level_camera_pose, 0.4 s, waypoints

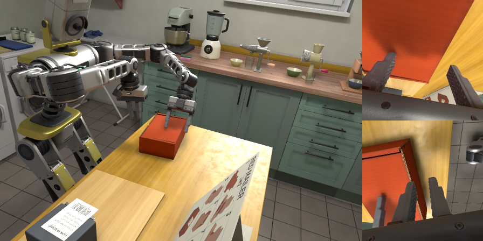R -132 508 972, 15 99 5, -97 13 20, 20. L 36 559 994, -17 82 -55, 95 -1 -30, 77. Base. Camera 648, 5 47 88, 99 -10 0
R467627493515599505403513520020 L509640498483582445595499470077 B500500500

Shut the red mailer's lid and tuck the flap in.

R465622481510599506402509520020 L509642498490587451594492467077
